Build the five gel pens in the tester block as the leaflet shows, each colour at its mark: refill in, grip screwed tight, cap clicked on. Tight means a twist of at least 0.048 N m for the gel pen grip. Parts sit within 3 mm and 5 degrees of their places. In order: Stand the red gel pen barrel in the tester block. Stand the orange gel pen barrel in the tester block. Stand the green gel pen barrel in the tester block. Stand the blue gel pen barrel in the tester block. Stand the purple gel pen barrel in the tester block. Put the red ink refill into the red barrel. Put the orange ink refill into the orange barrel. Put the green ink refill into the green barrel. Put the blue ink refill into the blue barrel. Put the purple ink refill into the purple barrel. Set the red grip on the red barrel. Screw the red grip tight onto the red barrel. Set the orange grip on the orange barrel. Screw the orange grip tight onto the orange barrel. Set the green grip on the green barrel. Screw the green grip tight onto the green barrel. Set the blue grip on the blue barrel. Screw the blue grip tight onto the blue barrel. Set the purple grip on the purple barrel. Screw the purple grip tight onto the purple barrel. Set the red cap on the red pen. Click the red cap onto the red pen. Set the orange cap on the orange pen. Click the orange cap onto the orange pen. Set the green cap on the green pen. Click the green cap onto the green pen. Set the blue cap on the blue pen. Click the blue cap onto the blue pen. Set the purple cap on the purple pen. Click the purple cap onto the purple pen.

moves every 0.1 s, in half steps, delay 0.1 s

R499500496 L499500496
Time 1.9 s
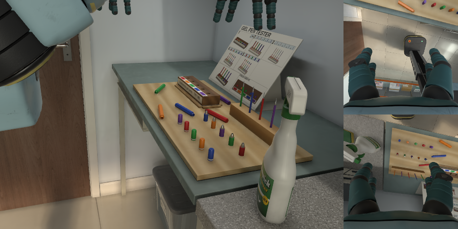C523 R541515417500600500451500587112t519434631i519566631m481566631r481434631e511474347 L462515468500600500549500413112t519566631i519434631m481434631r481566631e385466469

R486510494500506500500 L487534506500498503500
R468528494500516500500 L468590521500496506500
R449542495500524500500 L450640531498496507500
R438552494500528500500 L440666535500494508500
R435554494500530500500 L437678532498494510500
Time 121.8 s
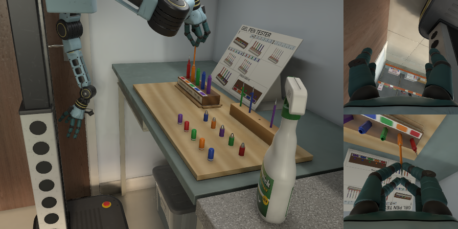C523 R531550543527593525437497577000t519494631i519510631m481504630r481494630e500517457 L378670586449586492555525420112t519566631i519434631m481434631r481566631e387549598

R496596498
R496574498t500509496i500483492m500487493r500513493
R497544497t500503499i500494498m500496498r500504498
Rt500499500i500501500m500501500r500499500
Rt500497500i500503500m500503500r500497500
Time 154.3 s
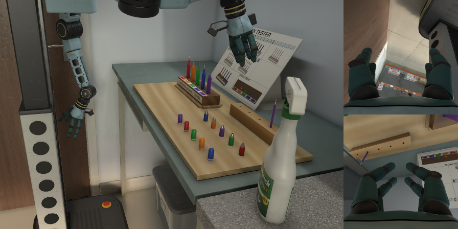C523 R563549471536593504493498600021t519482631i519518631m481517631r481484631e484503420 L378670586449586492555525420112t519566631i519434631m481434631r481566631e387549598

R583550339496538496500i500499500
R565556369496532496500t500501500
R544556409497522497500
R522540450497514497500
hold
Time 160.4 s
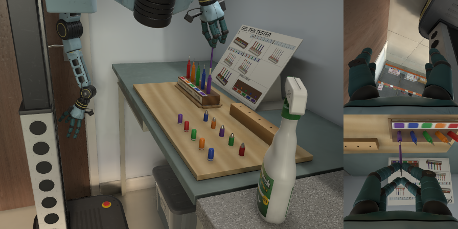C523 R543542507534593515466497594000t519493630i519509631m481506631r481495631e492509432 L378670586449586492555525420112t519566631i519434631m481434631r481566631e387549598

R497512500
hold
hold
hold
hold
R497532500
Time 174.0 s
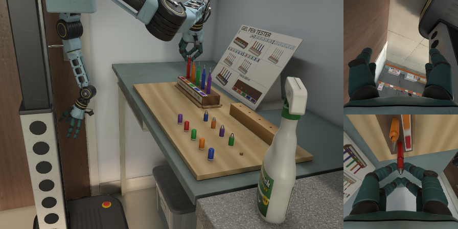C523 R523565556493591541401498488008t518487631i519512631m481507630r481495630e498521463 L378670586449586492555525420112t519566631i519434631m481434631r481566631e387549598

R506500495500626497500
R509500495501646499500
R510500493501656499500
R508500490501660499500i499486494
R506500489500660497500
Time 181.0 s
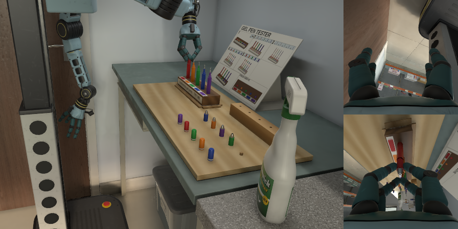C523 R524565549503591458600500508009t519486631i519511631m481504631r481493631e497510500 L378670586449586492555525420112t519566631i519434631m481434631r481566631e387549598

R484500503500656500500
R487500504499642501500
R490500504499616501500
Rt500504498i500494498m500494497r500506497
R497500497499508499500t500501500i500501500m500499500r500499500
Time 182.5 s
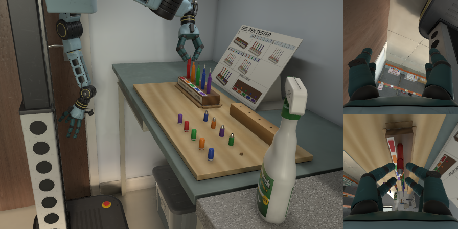C523 R525565550516591461593499536020t519482631i519518631m481518631r481482631e498511497 L377670586449586492555525420112t519566631i519434631m481434631r481566631e387549598

R503498503499358501500
R501500504499358501500
R501500504500358500500
R497500506500356500500
R497498506500356500500e516468405
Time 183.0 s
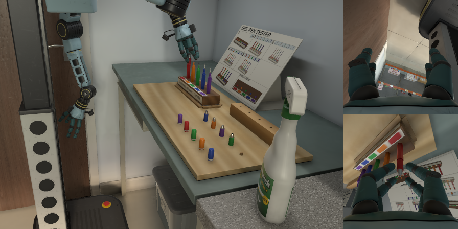C523 R527566552542591492519500598020t519482631i519518631m481518631r481482631e504508481 L378670586449586492555525420112t519566631i519434631m481434631r481566631e387549598

R494498505500356500500
R494496505500356500500
R493496507501356501500
R494496508501356501500
R494496508503356500500
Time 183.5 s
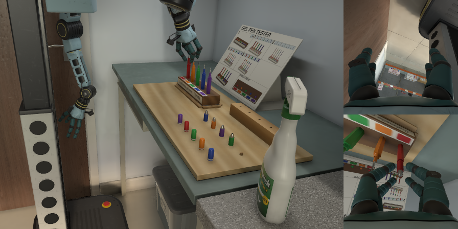C523 R525566555528591530426501567020t519482631i519518631m481518631r481482631e507502463 L378670586449586492555525420112t519566631i519434631m481434631r481566631e388549598

R495496510504370502500
R495496507506394500500
R496496504504428502500t500504500i500495500m500495500r500505500
R496496501503462500500
R497496500501486499500t500504500i500495500
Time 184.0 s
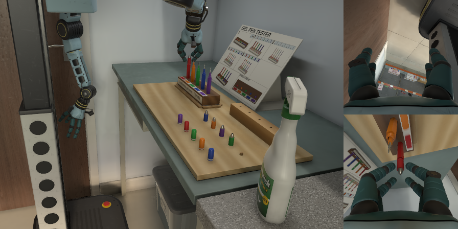C523 R523566556495591542400500490018t519482631i519517631m481517631r481483631e507500461 L378670586449586492555525420112t519566631i519434631m481434631r481566631e387549598

Rt500504500i500495500m500495500r500505500
R499498499500502500500t500499500i500499499m500495500r500505500
Rt500499500m500495500
Ri500500499m500495500r500505500
Rm500495500r500505500
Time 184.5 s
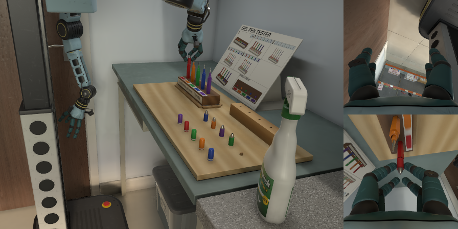C523 R523565557493591542401500484013t519484631i519514631m481510631r481490631e507500461 L377670586449586492555525420112t519566631i519434631m481434631r481566631e387549598

R499500499500504500500m500496500r500505500
R500500497500526500500t500504499i500494498m500496498r500504498e502490493
R503500497500556500500t500508497i500489496m500491495r500509495
R506498495499596499500t500510496i500486494m500487493r500512493
R506498495500626500500i500487495
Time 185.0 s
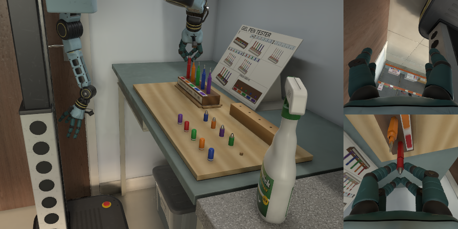C523 R524566556498591542400500497010t519486631i519512631m481506631r481494631e507499460 L378670586449586492555525420112t519566631i519434631m481434631r481566631e387549598

R507498493501646499500t500508497
R509498492501654499500
R508498490501658499500
R506498489501660499500
R504498486500662497500e489528599
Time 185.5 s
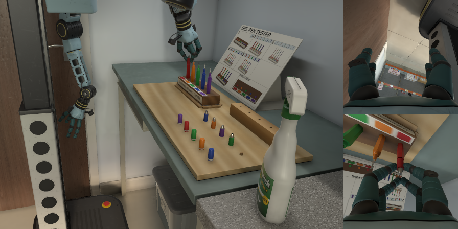C523 R526566555533591525440500580009t518487630i519512630m481506630r481494630e507502466 L378670586449586492555525420112t519566631i519434631m481434631r481566631e387549598

R499498484500660497500
R494498484497660497500
R489498485499660499500
R485498487499660499500
R484498488497660500500e463516590
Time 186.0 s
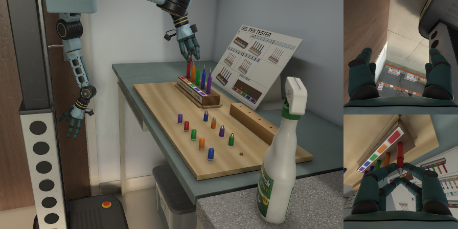C523 R527566551537591481546499589009t518486630i519512630m481506630r481494630e503508485 L378670586449586492555525420112t519566631i519434631m481434631r481566631e387549598

R481500491497658500500e463508582
R481500493499658501500e467500571
R480500496500658500500
R482500498500658500500
R483500502499656499500
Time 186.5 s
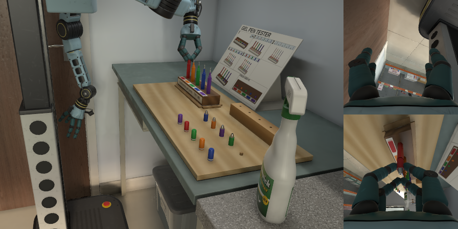C523 R524566549498591458600500497009t518486630i519512630m481506630r481494630e496510501 L378670586449586492555525420112t519566631i519434631m481434631r481566631e387549598

R484500503499652501500
R488500505499630501500
R493500504499596501500t500506498i500491496m500491496r500508496
R497500500500536500500t500502500i500497499m500497499r500503499
R499498496500478500500t500499500i500501500m500501500r500499500
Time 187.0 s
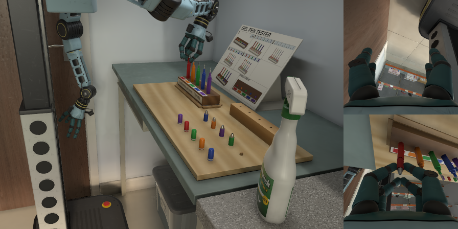C523 R521566551464590478553500415009t518486630i519512630m481506630r481494630e495512501 L378670586449586492555525420112t519566631i519434631m481434631r481566631e387549598

R503498494501424499500t500497500i500503500m500503500r500497500
R506498495499388499500t500495500i500505500m500505500r500495500e494476527
R509498495499368499500
R510498496499360499500t500500499
R510498496500356500500t500502500i500501500m500507500r500494500
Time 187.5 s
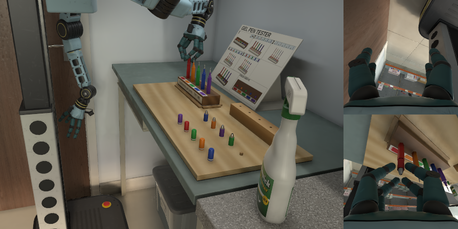C523 R522566550482591462590500456020t518481631i519517631m481511631r481489631e495510504 L377670586449586492555525420112t519566631i519434631m481434631r481566631e387549598

R509498498500356500500t500501500r500494500
R507500496499356501500m500506500e528498445
R506500500499356501500r500497500
R504500502499356501500
R503500503499356501500i500501500
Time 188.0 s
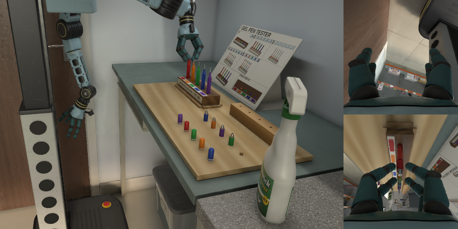C523 R525566551520591463589499545019t518482631i519517631m481517631r481483631e499510496 L377670586449586492555525420112t519566631i519434631m481434631r481566631e387549598

R501500504499358501500
R500500503499358501500e530470408
R498498504499358501500
R497498506500356500500
R495498507500356500500
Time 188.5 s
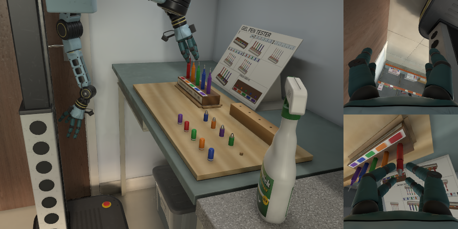C523 R527566553542591496509500600020t518482631i519518631m481518631r481482631e505506479 L377670586449586492555525420112t519566631i519434631m481434631r481566631e387549598

R494498505500356500500
R494498505501356501500
R494498508501356501500
R494496508503356500500
R494496508503362500500
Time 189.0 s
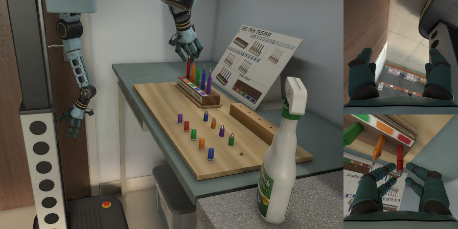C523 R525566555525591533420501560020t518482631i519518631m481518631r481482631e507501462 L378670586449586492555525420112t519566631i519434631m481434631r481566631e387549598

R495494507504382502500
R494494505504410502500t500504500i500496500m500496500r500504500e504494513
R496496504504446502500e502498511
R496496501503476500500t500504500i500496500m500496500r500504500
R499498499t500504500i500496500m500496500r500504500
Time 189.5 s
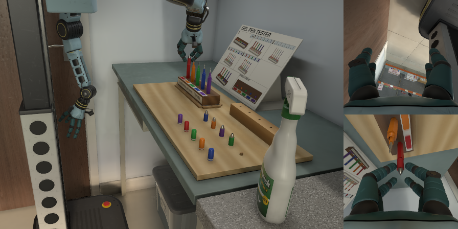C523 R523566557494591542401500487015t518485631i519516631m481516631r481485631e507499461 L378670586449586492555525420112t519566631i519434631m481434631r481566631e387549598

Rt500504500i500496500m500496500r500504500
Rt500499500i500501500m500496500r500504500
Rm500496500r500504500
Rm500496500r500504500
Rm500496500r500504500
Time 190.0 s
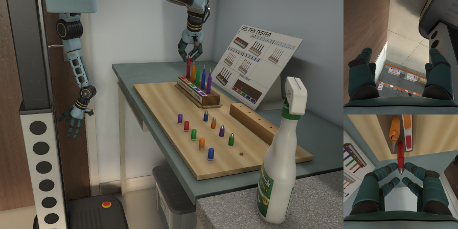C523 R523566556493590542401500484013t518486631i519516631m481510631r481490631e507499461 L377670586449586492555525420112t519566631i519434631m481434631r481566631e387549598

R499498499500514500500m500496500r500504500
R500498497500540500500t500501500i500498500m500499500r500501500
R504500496499576499500t500505498i500492497m500494497r500505497
R507500496499612499500t500505500i500495500m500497500r500503500
R509500495500638500500t500501500i500499500m500498500r500502500
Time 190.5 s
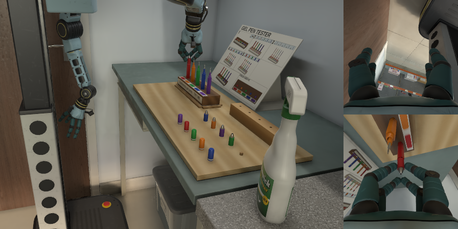C523 R524566556501591542400500503012t518486631i519514631m481507631r481493631e507498460 L378670586449586492555525420112t519566631i519434631m481434631r481566631e387549598

R509498492501652499500t500503499i500494498m500494498r500506498
R508498490501658499500t500506497i500488495m500488494r500511494
R508498490503660497500t500508496i500487494m500487493r500513493e497526578
R506498489502660496500t501509496i500488495m500487493e494524592
R501498486500660497500r500513494
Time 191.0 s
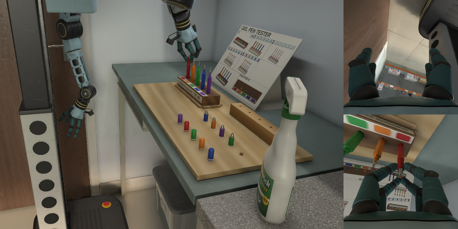C523 R527566554535591521450500587009t518487631i519513630m481506631r481494631e507501468 L378670586449586492555525420112t519566631i519434631m481434631r481566631e387549598

R497498484499660499500
R492498485499660499500t500508497
R488498487499660499500
R486498488499660499500
R482498489497658500500e463512585
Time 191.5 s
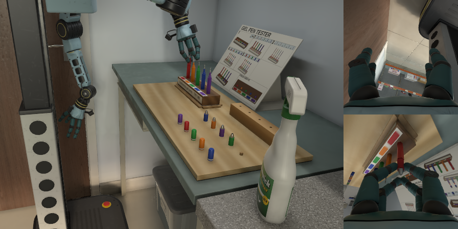C523 R527566551535591477556499583009t519488630i519513630m481506631r481495631e503508487 L377670586449586492555525420112t519566631i519434631m481434631r481566631e387549598

R482500492497658500500e465502578
R482498495497658500500
R482500498500658500500
R482500500500656500500
R483500502500656500500
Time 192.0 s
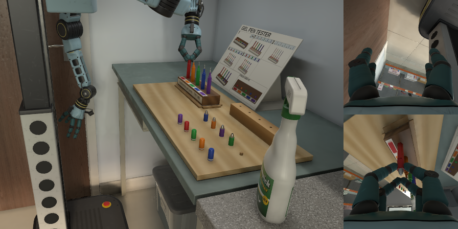C523 R523566550494591458599500485009t519488630i519513630m481506631r481495631e496509503 L378670586449586492555525420112t519566631i519434631m481434631r481566631e387549598

R486500502500642500500
R491500502497616500500
R494500500499568501500t500504499i500494498m500493497r500507497
R499498499500508500500t500501500i500501500m500501500r500501500
R502498496500450500500t500498500i500502500m500502500r500498500
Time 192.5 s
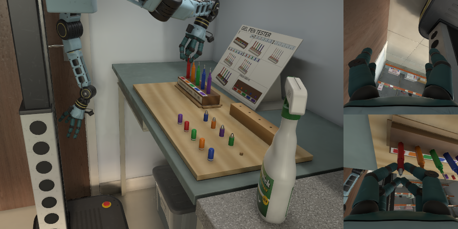C523 R521566551462590479548500412010t518487631i519513630m481506631r481494631e496512501 L378670586449586492555525420112t519566631i519434631m481434631r481566631e387549598

R504498496500404497500t500496500i500504500m500504500r500496500
R506498495500376500500t500494500i500505500m500510500r500489500e495480524
R510498496500362500500t500495500i500505500e501486507
R510498496500358500500t500499500i500501500r500492500e511494488
R510498496500356500500e517500468
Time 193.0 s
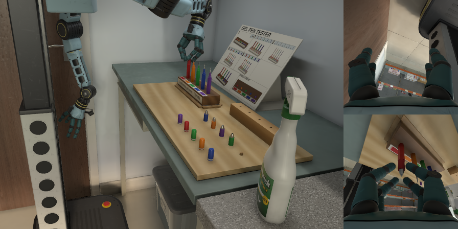C523 R522566550482591462590500456021t518481631i519518631m481515631r481486631e495509504 L378670586449586492555525420112t519566631i519434631m481434631r481566631e387549598

R507500496500356500500e525500453
R506500497497356500500
R506500500497356500500
R503500503499356501500
R501500504499356501500
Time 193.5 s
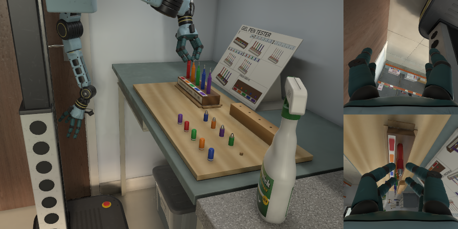C523 R525566551524590464584499554019t518482631i519518631m481518631r481482631e500509495 L377670586449586492555525420112t519566631i519434631m481434631r481566631e387549598

R501500504499358501500e531474412
R501498504500358500500
R498498504499356501500
R497498506500356500500
R494498505500356500500
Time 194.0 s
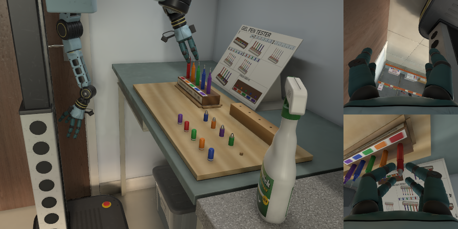C523 R527566553543590500499500600019t518482631i519518631m481518631r481482631e506504477 L378670586449586492555525420112t519566631i519434631m481434631r481566631e387549598

R493498507501356501500e505468420
R493498507501356501500
R494496508501356501500
R494496508503358500500
R494494508503370500500
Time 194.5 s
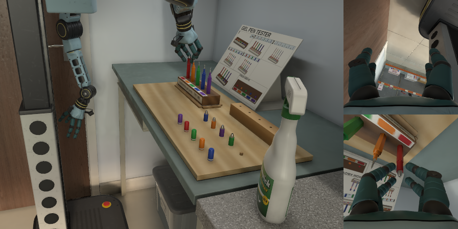C523 R524566555521591535414501551019t518482631i519518631m481518631r481482631e507499462 L378670586449586492555525420112t519566631i519434631m481434631r481566631e387549598

R495494507504394502500
R496496504504428502500t500504501i500496501m500495500r500505500
hold
R497498500501486499500t500505500i500496500m500495500r500505500
Rt500506500i500495500m500494500r500505500
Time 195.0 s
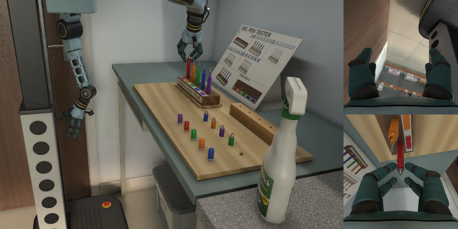C523 R523566556493591542401500485014t518485631i519515631m481515631r481485631e507499461 L378670586449586492555525420112t519566631i519434631m481434631r481566631e387549598

Rt500501500i500499500m500495500r500505500
R499498499500502500500m500494500r500505500
Rt500500499m500494500r500505500
Rr500505500
R499500499500504500500t500504499i500494498m500497499r500503499
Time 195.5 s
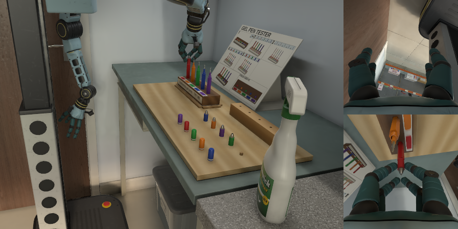C523 R523566557493591542401500484013t518486632i519515632m481507631r481492631e507498461 L378670586449586492555525420112t519566631i519434631m481434631r481566631e387549598

R500500497500526500500t500508498i500489496m500492496r500507496
R503500497500556500500t500508497m500492495r500508495
R506498495500594500500i500489496e502488496
R507498496500622500500t500507497i500488495m500492495r500508496
R509498495501642499500t500508497i500486494m500490495r500510495
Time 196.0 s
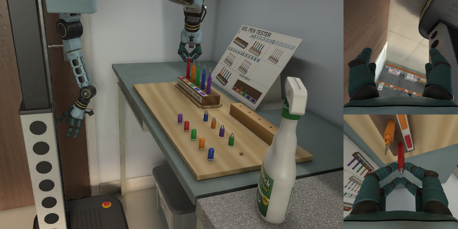C523 R524566556504591541401500510010t518488631i519514631m481505630r481493630e507498460 L378670586449586492555525420112t519566631i519434631m481434631r481566631e387549598

R507498493501650499500t500509496i500485493m500489494r500511494
R508498490501654499500t500511496i500484493m500487494r500513494
R506498489503656497500t501511495i500483493m500486493r500514493e496528582
R504498486500656497500e491528594
R501498486500656497500e485528600
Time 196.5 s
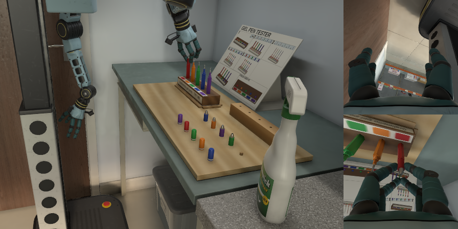C523 R527566554537591518457500590009t518488631i519513631m481505630r481494630e507501469 L378670586449586492555525420112t519566631i519434631m481434631r481566631e387549598

R495498486499656499500e478530604
R491498487499654499500e472528598
R489498488499640499500
R488498489499624499500
R489498491497598500500
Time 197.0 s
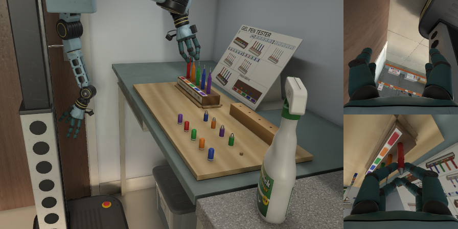C523 R527566551534591476558499581008t519488631i519513631m481505630r481494630e503506488 L378670586449586492555525420112t519566631i519434631m481434631r481566631e387549598

R489498494497574500500t500508497i500487495m500490495r500510495
R492498494500546500500t500503499i500496498m500496498r500503498
Rt500499500i500501500m500501500r500499500
Rt500497500i500504500m500503500r500497500
Rt500495500i500505500m500505500r500495500
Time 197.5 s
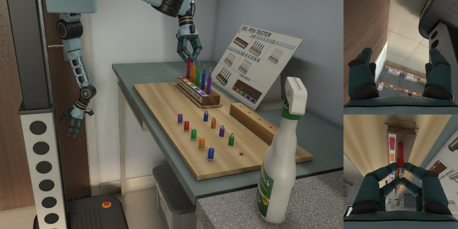C523 R525566550518591462590500543011t519487631i519514631m481506630r481493630e500509496 L377670586449586492555525420112t519566631i519434631m481434631r481566631e387549598

Rt500494500i500506500m500510501r500492501
R499500499t500497500i500502500r500492501
Rm500507501
R499500499500496500500m500504500
R500498497500478500500r500498500
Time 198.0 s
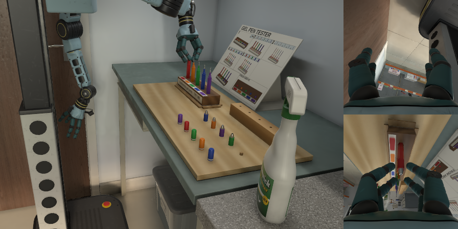C523 R525566550518591462591500542021t519481631i519519631m481516631r481484631e500509496 L377670586449586492555525420112t519566631i519434631m481434631r481566631e387549598

R501498499500452500500
R503498503500420500500e519486461
R504500504500396500500
R505498506500378500500
R505500506500376500500
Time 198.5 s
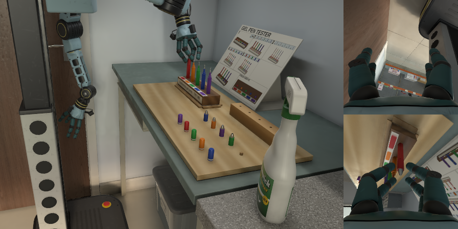C523 R526566551531591471569500573021t519482631i519518631m481518631r481482631e502507491 L377670586449586492555525420112t519566631i519434631m481434631r481566631e387549598

R503498506500392500500
R500498503500416500500e515480448
R499500501500448500500
hold
hold
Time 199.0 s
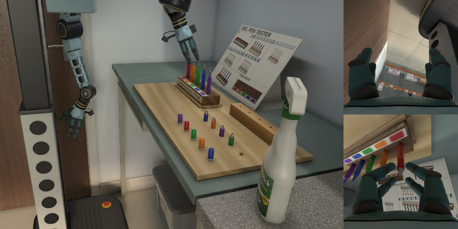C523 R527566553543590498506500600021t519482631i519518631m481518631r481482631e506503479 L378670586449586492555525420112t519566631i519434631m481434631r481566631e387549598

hold
hold
Rt500505500i500495500m500495500r500505500
hold
R499498499t500505500i500495500m500495500r500505500
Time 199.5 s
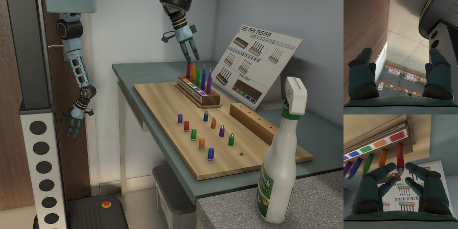C523 R527566553542591499502500600016t519484631i519516631m481516631r481484631e506503478 L378670586449586492555525420112t519566631i519434631m481434631r481566631e387549598

Rt500505500i500495500m500495500r500505500
Rt500501500i500499500m500495500r500505500
Rt500500499i500500499m500495500r500505500
Ri500500499m500495500r500505500
Rm500495500r500505500
